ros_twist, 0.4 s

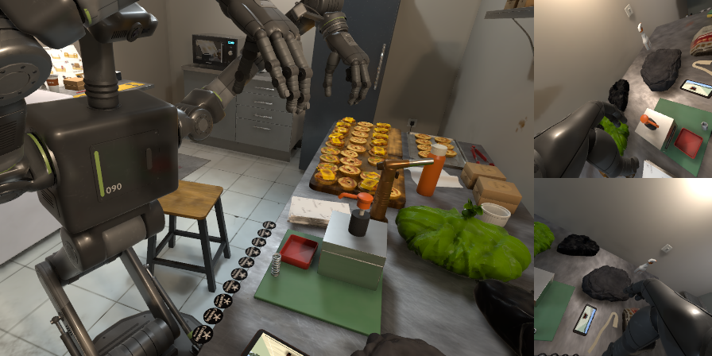R 434 46 502, 0 0 -100, 100 0 0, 96, tips 15 -12 123, 21 106 124, 4 106 125, -13 107 122, -28 104 102. L 389 393 442, 0 0 -100, -98 19 0, 60, tips 15 -9 124, 24 -83 126, 6 -84 125, -10 -40 66, -21 -39 60. Base. Camera 716 -326 606, -53 71 -46, 78 62 7

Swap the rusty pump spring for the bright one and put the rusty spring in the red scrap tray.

right_twist: {linear: {x: 0.000, y: 0.000, z: 0.000}, angular: {x: 0.00, y: 0.00, z: 0.00}}
right_gripper: {position: 0.096}
right_thumb: {thumb_x: 0.000, thumb_y: 0.000, thumb_z: 0.000}
right_index: {index_x: 0.000, index_y: 0.000, index_z: 0.000}
right_middle: {middle_x: 0.000, middle_y: 0.000, middle_z: 0.000}
right_ring: {ring_x: 0.000, ring_y: 0.000, ring_z: 0.000}
right_little: {little_x: 0.000, little_y: 0.000, little_z: 0.000}
left_twist: {linear: {x: 0.138, y: -0.035, z: -0.166}, angular: {x: -0.01, y: -0.01, z: -0.37}}
left_gripper: {position: 0.048}
left_thumb: {thumb_x: 0.000, thumb_y: 0.003, thumb_z: 0.000}
left_index: {index_x: 0.000, index_y: 0.008, index_z: 0.000}
left_middle: {middle_x: 0.000, middle_y: 0.000, middle_z: 0.000}
left_ring: {ring_x: -0.003, ring_y: 0.000, ring_z: 0.000}
left_little: {little_x: 0.000, little_y: 0.000, little_z: 0.000}
cmd_vel: {linear: {x: 0.000, y: 0.000}, angular: {z: 0.000}}
